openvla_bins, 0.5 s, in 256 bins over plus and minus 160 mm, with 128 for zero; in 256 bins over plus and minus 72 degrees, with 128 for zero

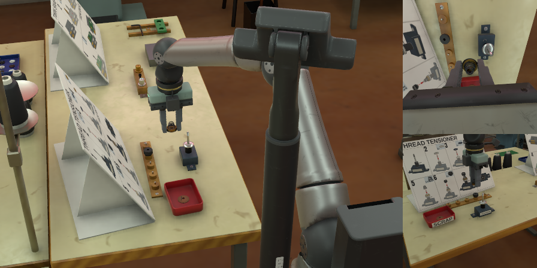R -80 -20 1802, 1 82 58, 97 -14 19, 28. Camera 1143, -2 -82 -57

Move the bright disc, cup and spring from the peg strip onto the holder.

160 129 143 128 128 128 0
